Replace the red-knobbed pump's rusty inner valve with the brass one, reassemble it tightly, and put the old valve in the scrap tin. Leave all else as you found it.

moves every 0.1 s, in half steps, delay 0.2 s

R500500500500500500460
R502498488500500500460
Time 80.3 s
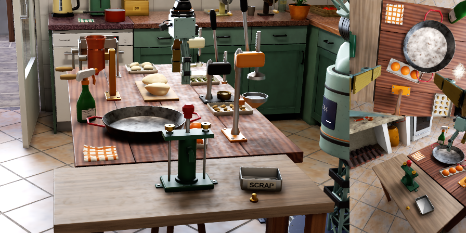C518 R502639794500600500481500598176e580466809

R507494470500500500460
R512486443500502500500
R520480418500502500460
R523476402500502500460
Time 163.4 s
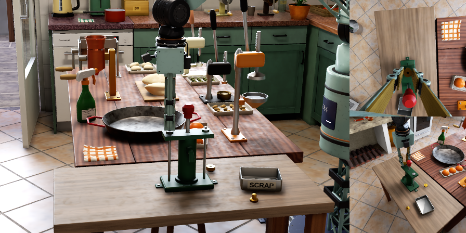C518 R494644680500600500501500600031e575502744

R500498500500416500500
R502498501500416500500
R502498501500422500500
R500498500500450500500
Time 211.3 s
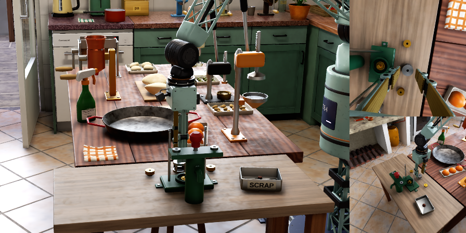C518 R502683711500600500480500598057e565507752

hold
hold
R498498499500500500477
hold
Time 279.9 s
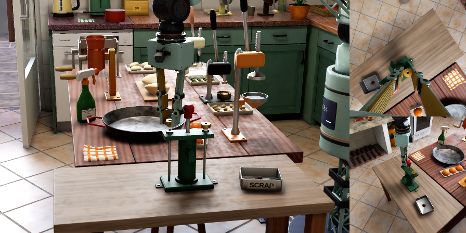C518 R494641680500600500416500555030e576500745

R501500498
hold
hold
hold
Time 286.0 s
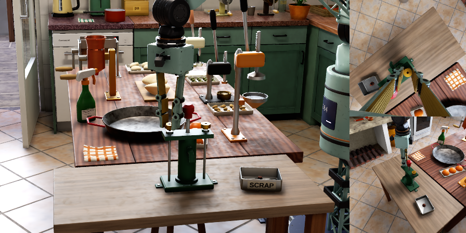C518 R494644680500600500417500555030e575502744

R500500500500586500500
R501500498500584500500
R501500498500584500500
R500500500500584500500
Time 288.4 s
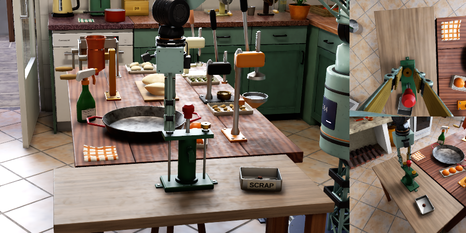C518 R494644680500600500493500600042e575502744

R500500500500416500500
R500500500500416500500
R500500500500422500470
R500500500500452500500
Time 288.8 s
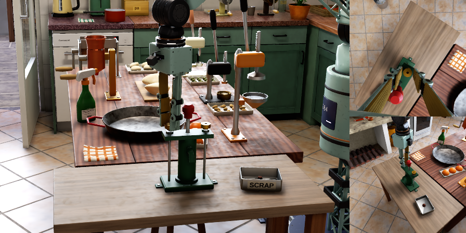C518 R494644680500600500436500577042e575502744

R500500500500492500500
R500500500500536500500
R500500500500568500500
R500500500500582500500
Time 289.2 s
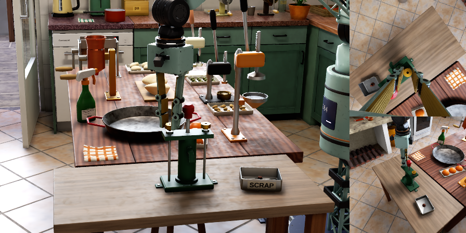C518 R494644680500600500420500560029e575502744

R500500500500584500500
R500500500500584500500
R500500500500584500500
R500500500500584500500
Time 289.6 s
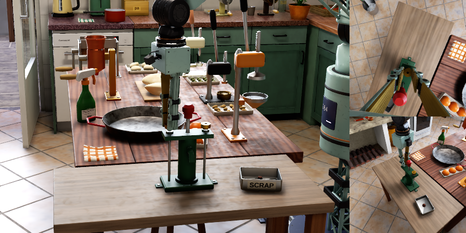C518 R494644680500600500466500594029e575502744

R500500500500584500500
R500500500500584500500
R499500502500578500513
R499500502500548500500
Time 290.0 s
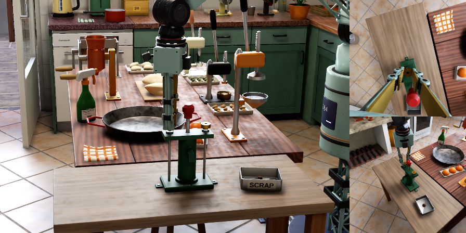C518 R494644680500600500527500596029e575501744

R499500502500510500500
R500500500500464500500
R501500498500432500500
R501500498500418500500
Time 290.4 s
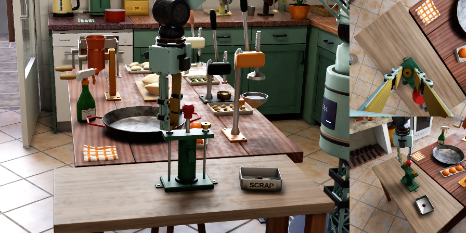C518 R494644680500600500550500586042e575501744

R500500500500416500500
R500500500500416500500
R500500500500416500500
R500500500502416501500
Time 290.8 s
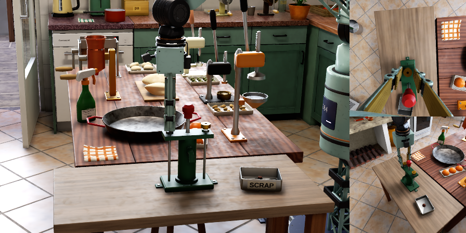C518 R494644680500600500493500600042e575502744

R500500500502414501500
R500500500500414500500
R500500500500422500470
R500500500500454500500
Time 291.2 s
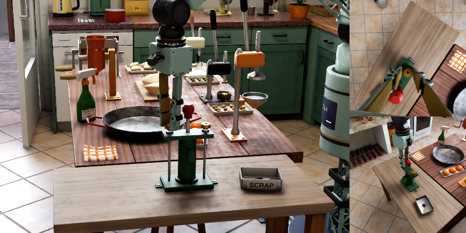C518 R494644680500600500442500582042e575502744

R500500500500492500500
R499500502500536500500
R500500500500568500500
R500500500500584500500
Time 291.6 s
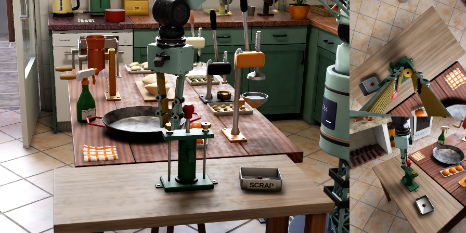C518 R494644680500600500419500559029e575502744

R500500500500586500500
R500500500500584500500
R500500500500584500500
R500500500500584500500
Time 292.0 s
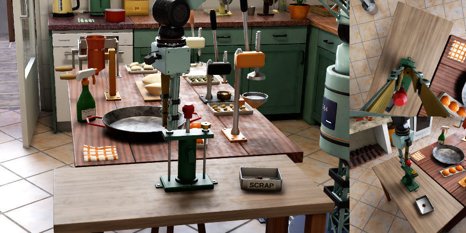C518 R494644680500600500467500594029e575502744

R500500500500584500500
R500500500500584500500
R500500500500578500513
R500500500500548500500
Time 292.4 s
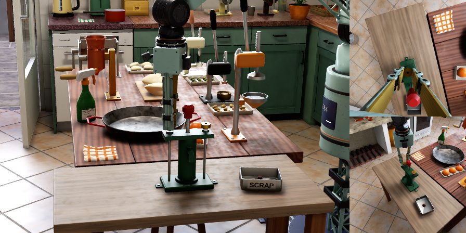C518 R494644680500600500528500596029e575502744

R500500500500508500500
R500500500500464500500
R500500500500432500500
R500500500500418500500
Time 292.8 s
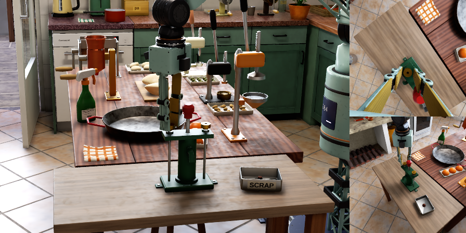C518 R494644680500600500550500587042e575502744

R500500500500416500500
R500500500500416500500
R500500500500416500500
R500500500500416500500
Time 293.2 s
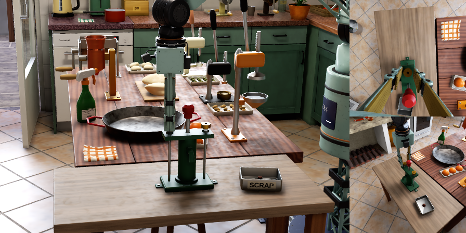C518 R494644680500600500493500600042e575502744

R500500500500414500500
R500500500500416500500
R500500500500422500470
R500500500500452500500
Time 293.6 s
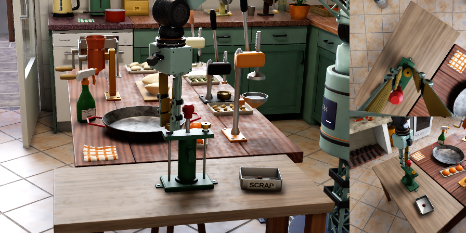C518 R494644680500600500436500577042e575502744

R500500500500492500500
R500500500500536500500
R500500500500568500500
R500500500500582500500
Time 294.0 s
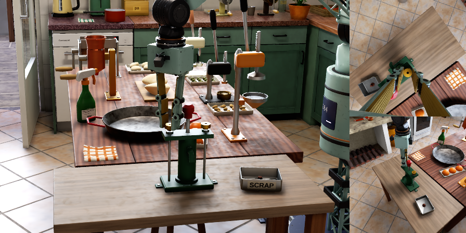C518 R494644680500600500418500557031e575502744

R500500500500586500500
R500500500500584500500
R500500500500584500500
R500500500500584500500
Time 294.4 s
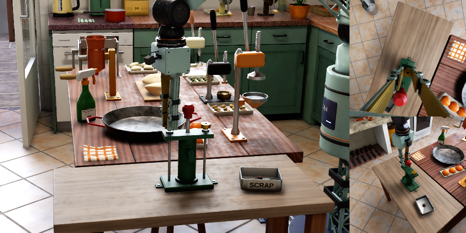C518 R494644680500600500467500594030e575502744

R500500500500584500500
R500500500500584500500
R500500500500578500500
R500500500500550500500
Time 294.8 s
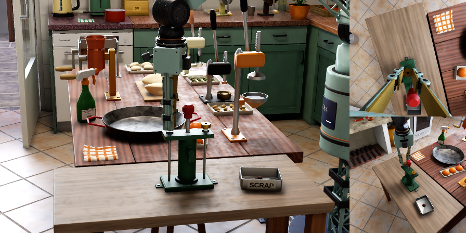C518 R494644680500600500528500596030e575502744

hold
R500500500500502500500
hold
R500500500500500500512
